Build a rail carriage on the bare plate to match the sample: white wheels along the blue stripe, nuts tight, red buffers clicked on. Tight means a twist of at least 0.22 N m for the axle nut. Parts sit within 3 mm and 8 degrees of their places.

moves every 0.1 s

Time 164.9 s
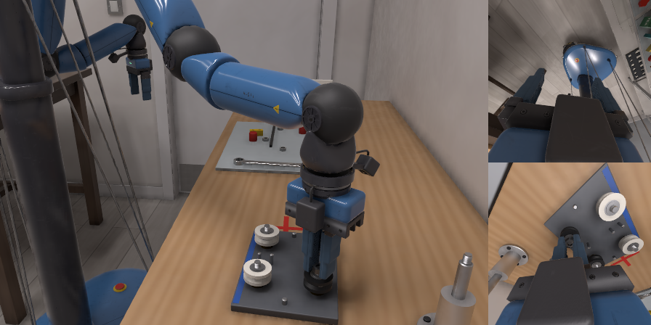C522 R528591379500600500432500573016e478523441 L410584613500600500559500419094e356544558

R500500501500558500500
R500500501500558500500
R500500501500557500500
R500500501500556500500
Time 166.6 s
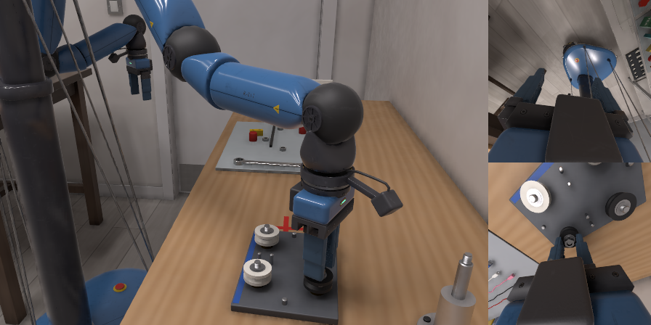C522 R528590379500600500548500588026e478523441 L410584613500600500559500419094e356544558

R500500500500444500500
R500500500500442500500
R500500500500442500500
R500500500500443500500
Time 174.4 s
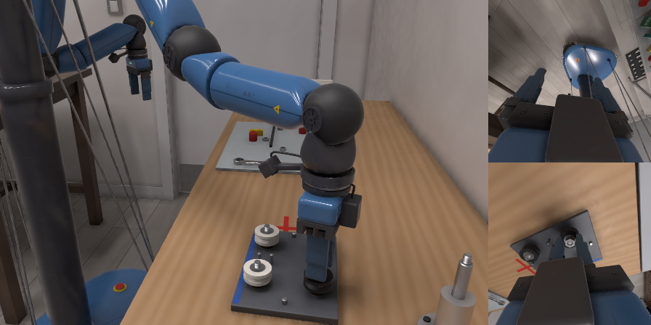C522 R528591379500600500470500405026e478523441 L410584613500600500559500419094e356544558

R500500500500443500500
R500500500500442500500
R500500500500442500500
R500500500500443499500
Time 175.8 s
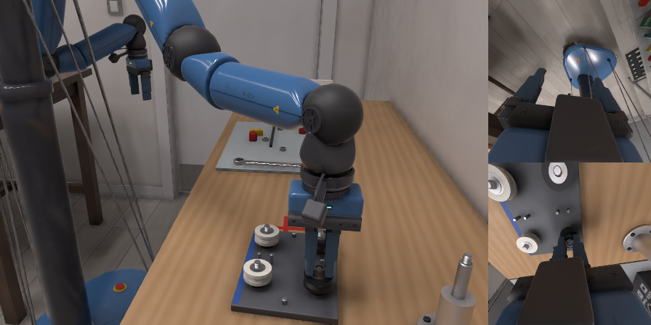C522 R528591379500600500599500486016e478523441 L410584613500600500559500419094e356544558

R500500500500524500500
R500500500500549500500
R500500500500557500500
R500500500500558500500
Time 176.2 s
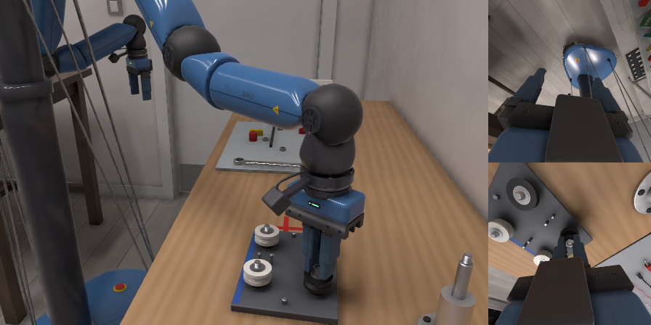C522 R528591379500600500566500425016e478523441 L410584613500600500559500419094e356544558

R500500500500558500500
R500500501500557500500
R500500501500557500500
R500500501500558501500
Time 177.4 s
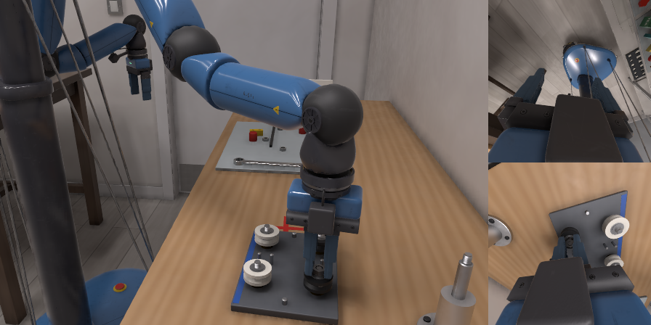C522 R528591379500600500407500537016e478523441 L410584613500600500559500419094e356544558

R500500501501558500500
R500500501500557500500
R500500501500557500500
R500500501500558500500
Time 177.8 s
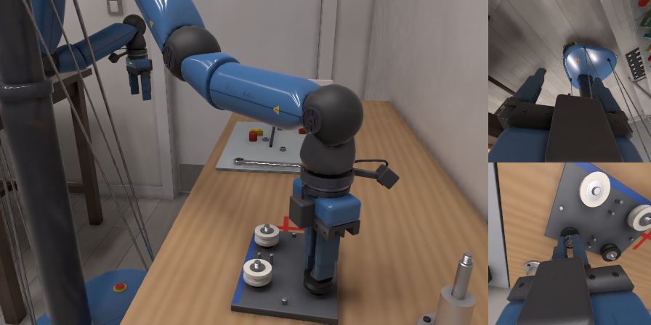C522 R528591379500600500470500596016e478523441 L410584613500600500559500419094e356544558

R500500501500558500500
R500500501500556500500
R500500501500551500500
R500500501500543500510
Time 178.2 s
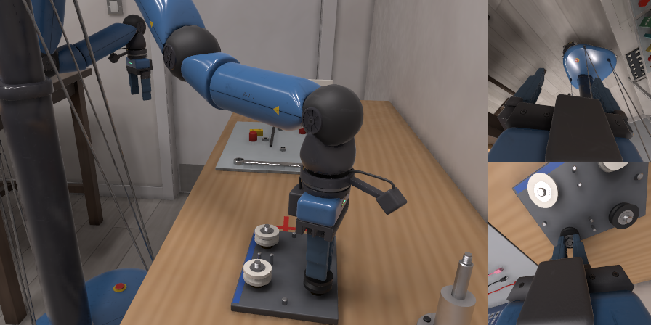C522 R528591379500600500549500587016e478523441 L410584613500600500559500419094e356544558

R500500501500525500500
R500500500500508500500
hold
hold
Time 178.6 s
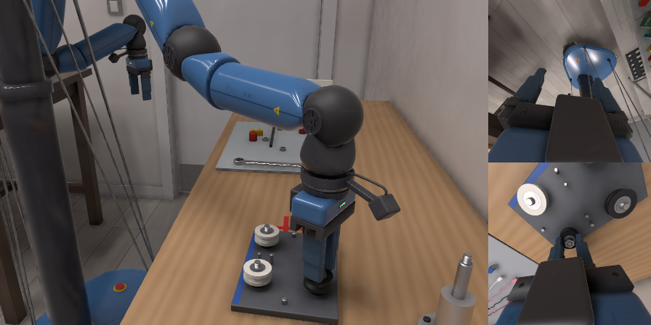C522 R528591379500600500561500579026e478523441 L410584614500600500559500419094e356544558

R500499500
hold
hold
R500500500500475500500
R500500500500451500500
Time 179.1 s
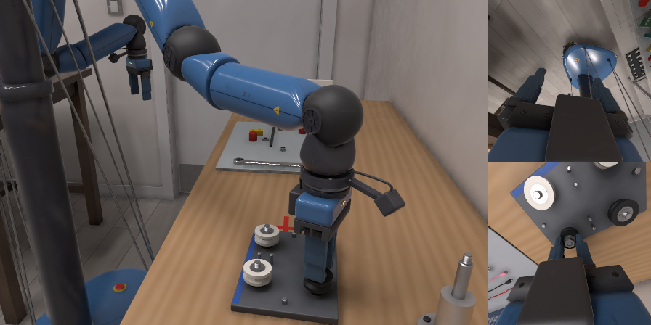C522 R528591379500600500538500592026e478523441 L410584613500600500559500419094e356544558

R500499500500443499500
R500499500500443499500
R500500500500443500500
R500500500500442500500
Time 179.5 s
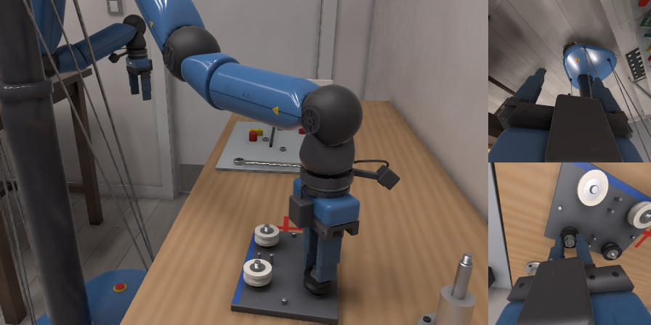C522 R528591379500600500453500588026e478523441 L410584613500600500559500419094e356544558

R500500500500442500500
R500500500500443500500
R500499500500443500500
R500499500500442500500
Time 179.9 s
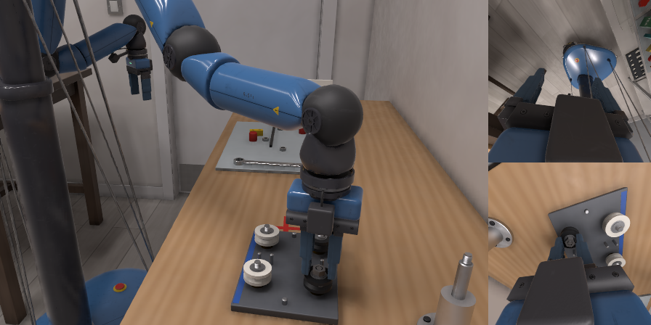C522 R528591379500600500402500519026e478523441 L410584613500600500559500419094e356544558

R500500500500442500500
R500500500500443500500
R500499500500443500500
R500499500500442500500
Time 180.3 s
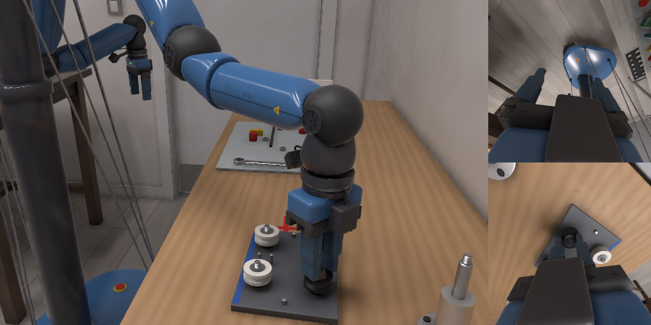C522 R528591379500600500424500435026e478523441 L410584613500600500559500419094e356544558

R500500500500442500500
R500500500500443500500
R500499500500443500500
R499499500500442499500
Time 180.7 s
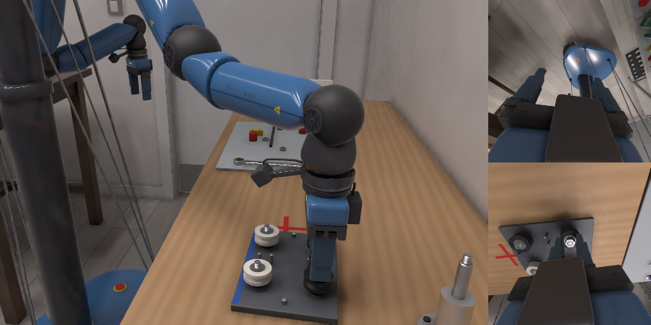C522 R528591379500600500502500400026e479522441 L410584613500600500559500419094e356544558

R500500500500442499500
R500500500499443500500
R500500500499443500500
R499500501500443500500
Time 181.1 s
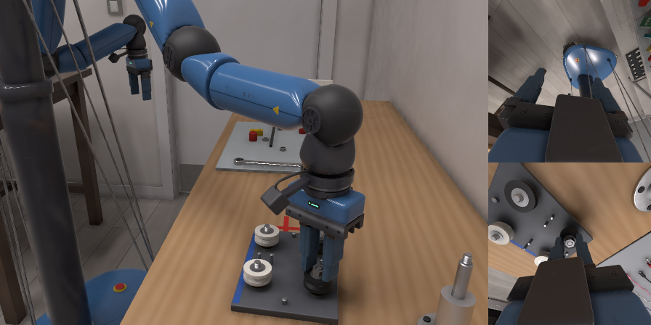C522 R528591379500600500579500439026e478523441 L410584613500600500559500419094e356544558

R500500500500448500500
R500500500500457500474
R500500500500475500500
hold
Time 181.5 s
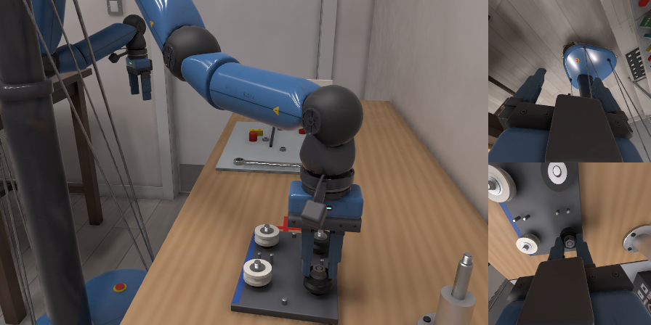C522 R528591379500600500599500486026e478523441 L410584613500600500559500419094e356544558

hold
hold
R500499500
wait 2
R500499500500523500500
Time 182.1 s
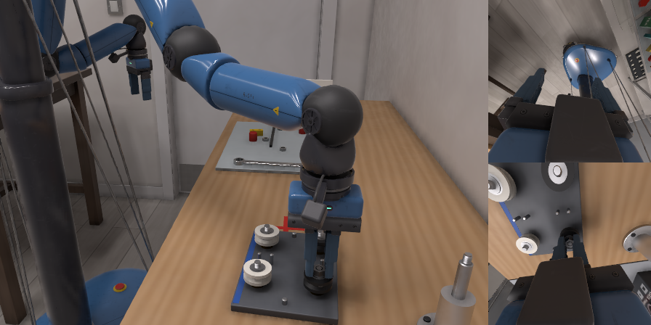C522 R528591379500600500598500481016e478523441 L410584613500600500559500419094e356544558

R500499500500546500500
R500499500500553500500
R500499500500554500500
R500499500500554500500
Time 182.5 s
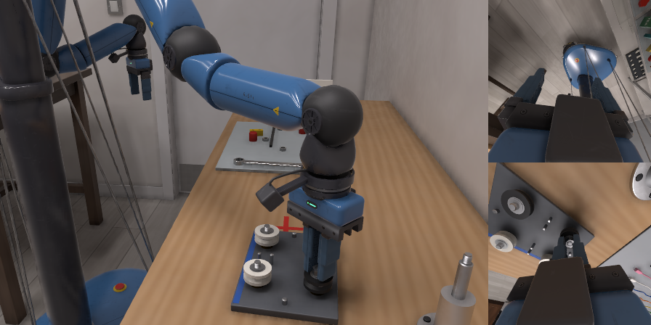C522 R528591379500600500553500415016e478523441 L410584613500600500559500419094e356544558

R500499500500554500500
R500499500500554500500
R499499501500554500500
R499499501500554500500
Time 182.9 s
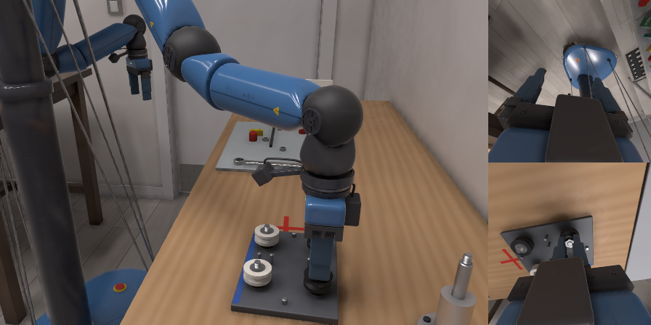C522 R528591379500600500483500402016e478523441 L410584613500600500559500419094e356544558

R499499501500553500500
R500499501500554500500
R500499501501554500500
R500499501501554500500
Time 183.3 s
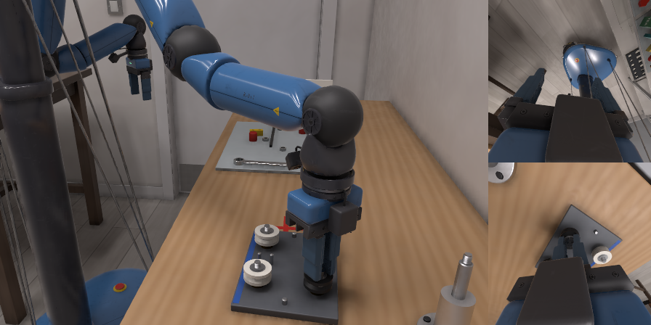C522 R528591379500600500410500455016e478523441 L410584613500600500559500419094e356544558

R500499501500554500500
R500499501500554500500
R500499501500553500500
R500499501500548500500
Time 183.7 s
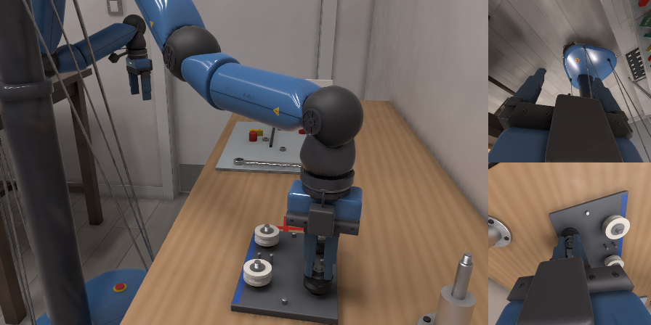C522 R528591379500600500406500535016e478523441 L410584613500600500559500419094e356544558

R500499501500541500500
R500499501500534500500
R500499501500528500500
R500499501500522500500
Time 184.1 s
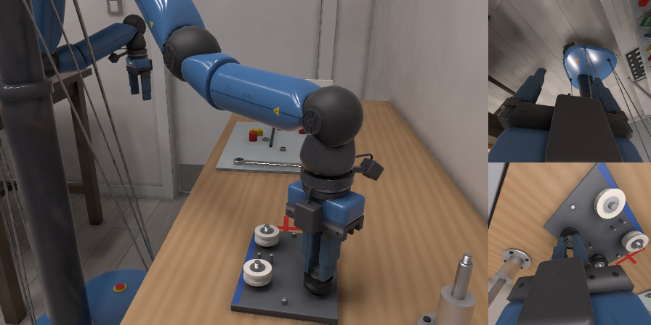C522 R528591379500600500430500571017e478523441 L410584613500600500559500419094e356544558

R500499501500517500500
R500499500500512500500
R499499500500509500500
hold
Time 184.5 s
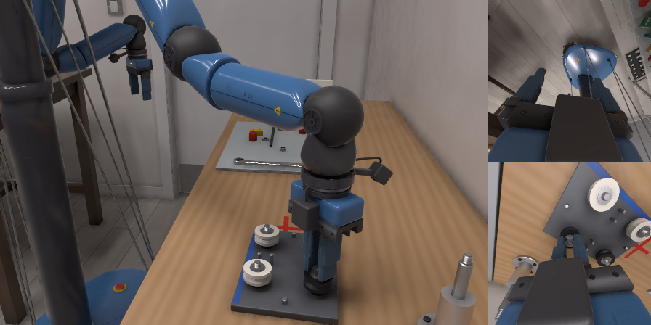C522 R528591379500600500445500583018e478523441 L410584613500600500559500419094e356544558

hold
R499499500500501500510
hold
hold
hold
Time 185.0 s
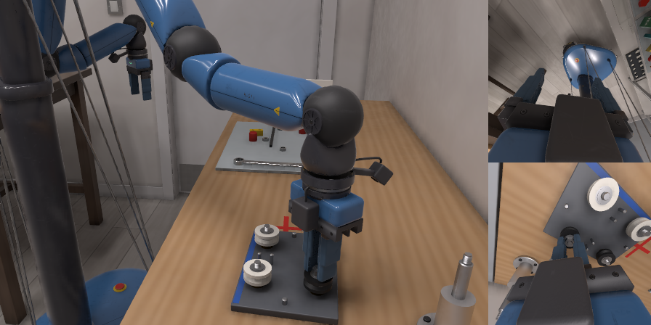C522 R528591379500600500445500583018e478523441 L410584613500600500559500419094e356544558

hold
hold
hold
hold
hold
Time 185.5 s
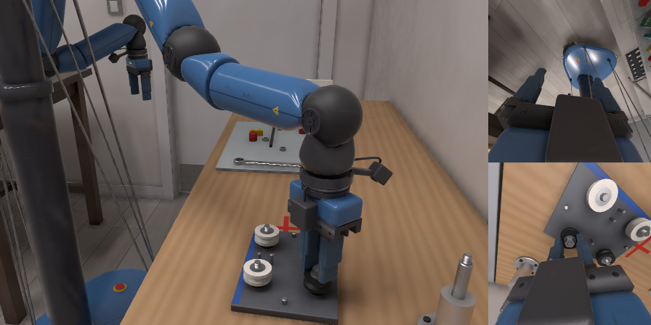C522 R528591379500600500446500584028e478523441 L410584613500600500559500419094e356544558

R500494500500492500500
R500489503500483500500
R500487517500478500500
R500487534500474500500
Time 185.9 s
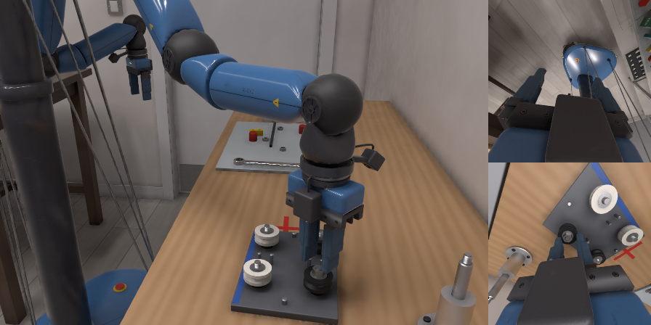C522 R528587382500600500429500570028e477526444 L410584613500600500559500419094e356544558

R500492551500471500500
R500497563501469500500
R500500568501467500500
R500500569500465500500
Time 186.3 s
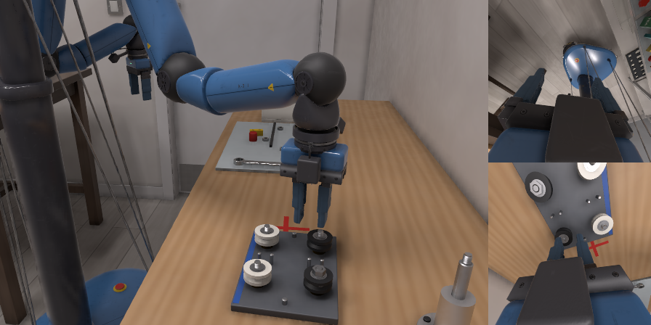C522 R528585408501600500404501529028e470538462 L410584614500600500559500419094e356544558

R500500569500463501500
R499501569501461501500
R499501569501461500500
R500500568501461500500
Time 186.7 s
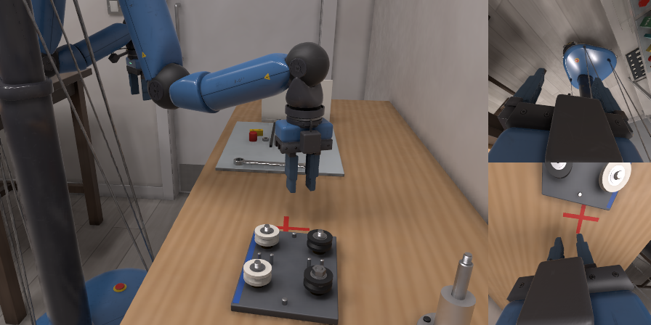C522 R528585438500600499404500471028e460545478 L410584613500600500559500419094e356544558

R500500569501460501500
R500501569501460501500
R500501569501460500500
R500500569501461500500
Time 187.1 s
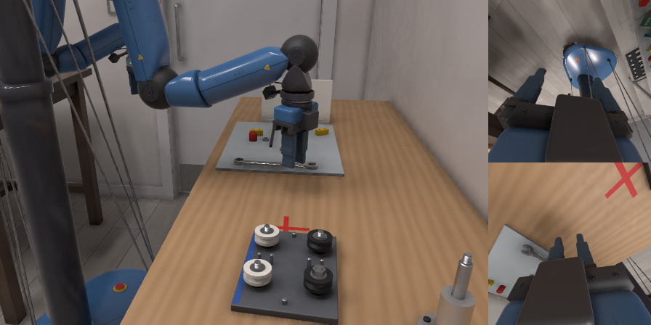C522 R528585469500600499438500421028e453548487 L410584613500600500559500419094e356544558

R500500569501462500500
R500500568501464500500
R500500569501466500500
R500501569501468500500
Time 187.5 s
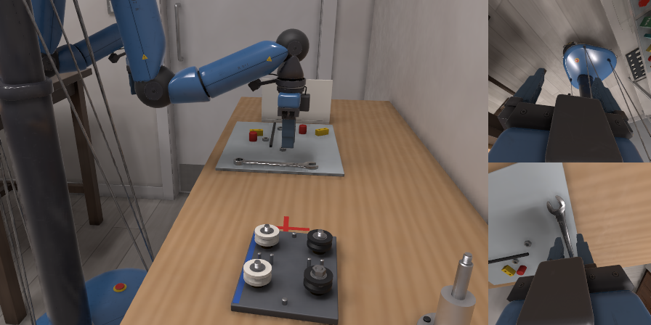C522 R527585495500600499483499401028e451548492 L410584613500600500559500419094e356544558

R500504565501470500500
R501507558501473500500
R501511542501476500500
R500514526501480500500
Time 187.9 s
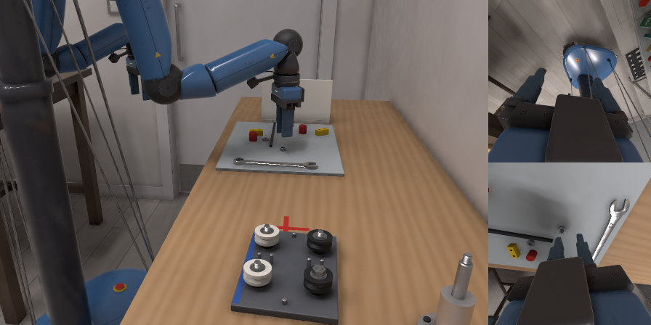C522 R527588524500600499531499405028e454547496 L410584614500600500559500419094e356544558

R500512513501489500500
R500508505
R500504501
hold
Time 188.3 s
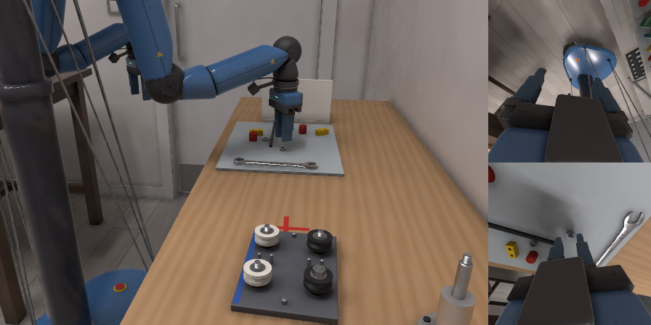C522 R527592527500600500541500409028e455547497 L410584613500600500559500419094e356544558

hold
hold
hold
R500507499500506500500
R500515499500511500500
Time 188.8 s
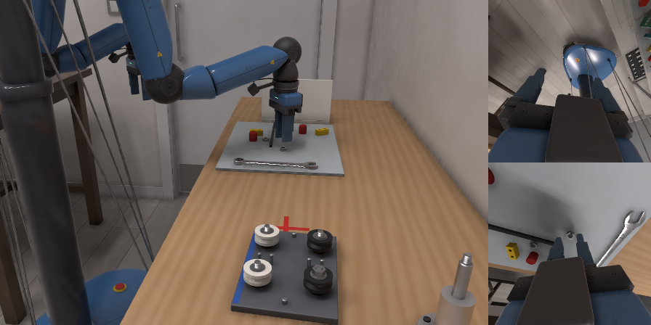C522 R527592527500600500539500408028e454547497 L410584614500600500559500419094e356544558

R499518499500508500500
R500516499
R500510500
hold
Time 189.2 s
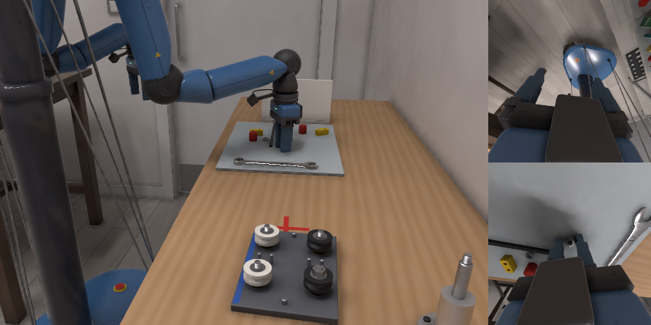C522 R527600527500600500530500405028e453547497 L410584613500600500559500419094e356544558

hold
R500499500500500500472
hold
hold
hold
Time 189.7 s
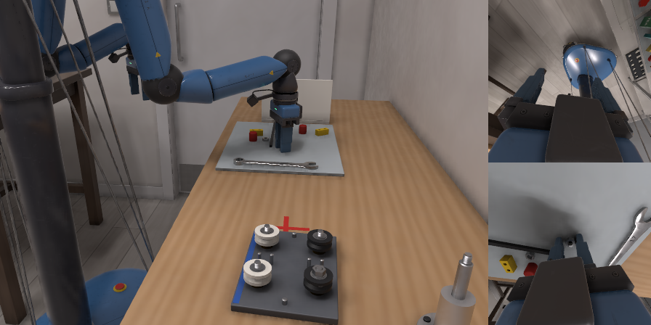C522 R527600527500600500530500405019e453547497 L410584613500600500559500419094e356544558

hold
hold
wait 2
R500486500500499500500
R500472498500497500500
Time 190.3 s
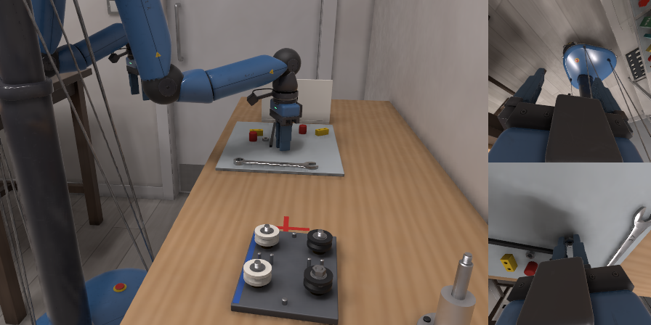C522 R527598527500600500531500405016e454547497 L410584613500600500559500419094e356544558

R498468488500496500500
R496471475500496500500
R493481457500495500500
R491491441500495500500
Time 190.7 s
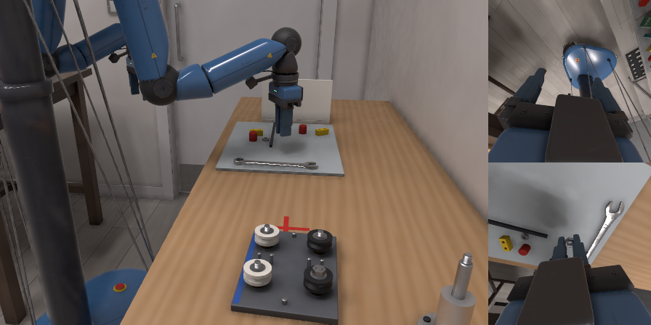C522 R526586519501600501536500407016e451548494 L410584614500600500559500419094e356544558

R489498434499495501500
R489500433499494501500
R489501433499493500500
R489501433499493500500
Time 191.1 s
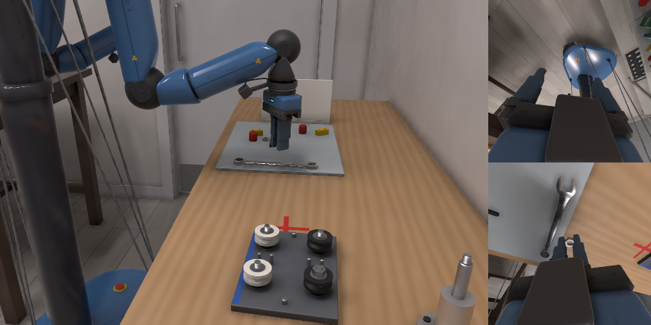C522 R521585486500600502546501411016e445549490 L410584613500600500559500419094e356544558

R489501432498494500500
R490501432498494500500
R490501432499493500500
R489500432499493501500
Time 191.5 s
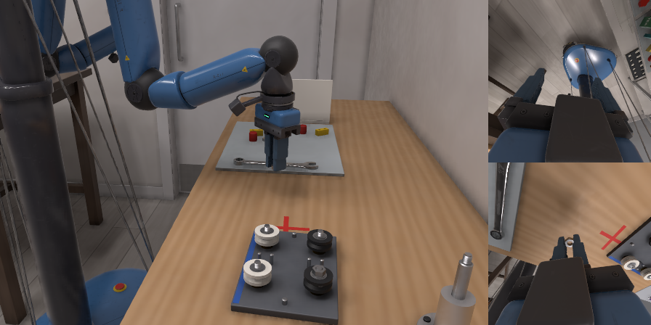C522 R517585456501600501555501416016e446548487 L410584614500600500559500419094e356544558

R489500432499493501500
R490501433499493500500
R490501433498493500500
R490500432498493500500
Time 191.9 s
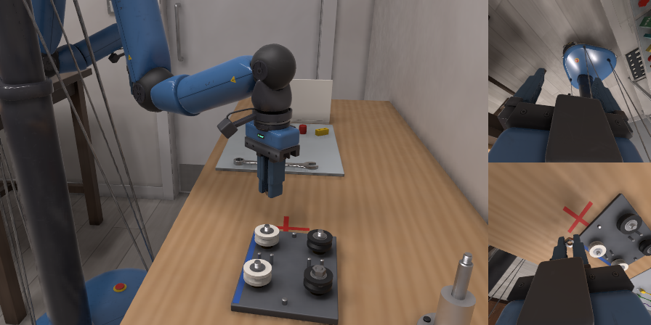C522 R513585427500600501563500423016e454546477 L410584613500600500559500419094e356544558

R490500433499494500500
R490500435499494500500
R491500442499494500500
R492500451499495500500
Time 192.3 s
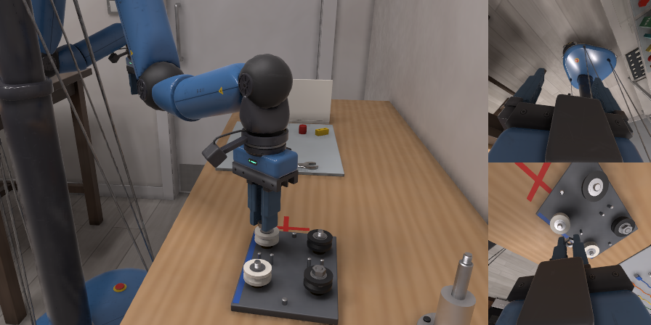C522 R509585399501600501570500429016e461541461 L410584613500600500559500419094e356544558

R494501462499495500500
R496502471499495500500
R497503480499496501500
R498503487500497500500
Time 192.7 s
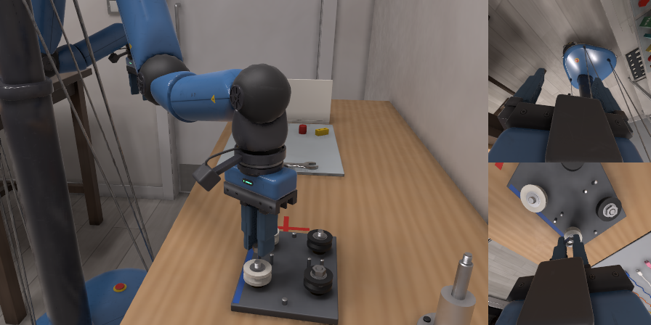C522 R507586385500600500575500434016e463536452 L410584613500600500559500419094e356544558

R499503493500498500500
R499503497
hold
R500500500
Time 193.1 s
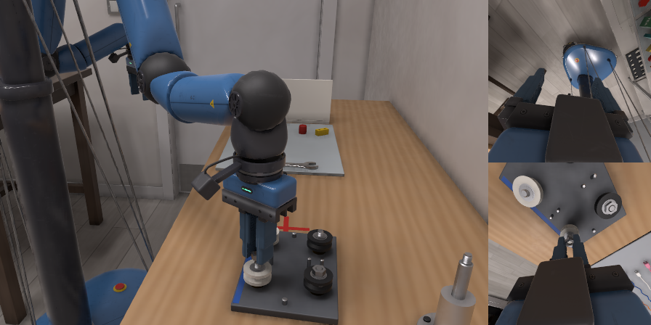C522 R506587383500600500576500435016e464535450 L410584613500600500559500419094e356544558

hold
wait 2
R500501500
R500503500
R500504500
